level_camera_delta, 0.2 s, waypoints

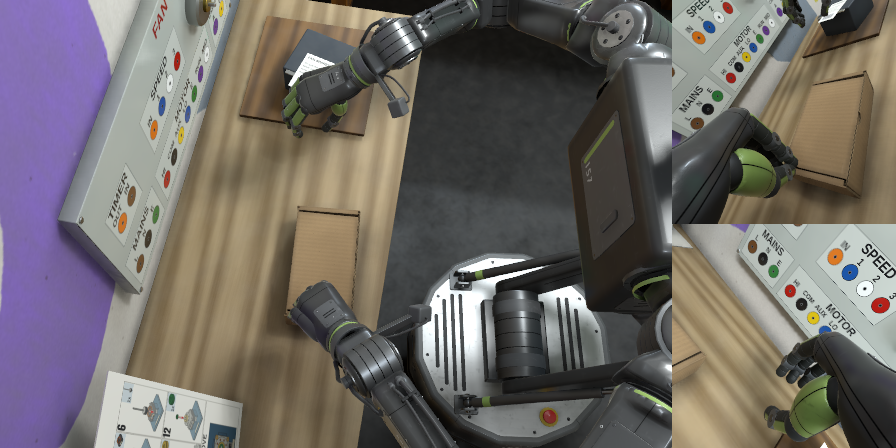R -35 1016 621, -20 98 -5, -95 -21 -25, 36, tips 15 22 124, 21 72 125, 4 72 125, -13 73 122, -27 74 110. L -12 1044 293, -9 98 15, 56 17 -81, 0, tips 15 -44 123, 22 -51 126, 4 -49 124, -13 -51 122, -27 -53 109. Base. Camera 1973, 1 92 39, 100 -1 0

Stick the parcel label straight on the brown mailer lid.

R511503548500537510500t500500500i500500500m500500500l500500500 L500500500t501500499i499502499m501499500r500500500l500500500
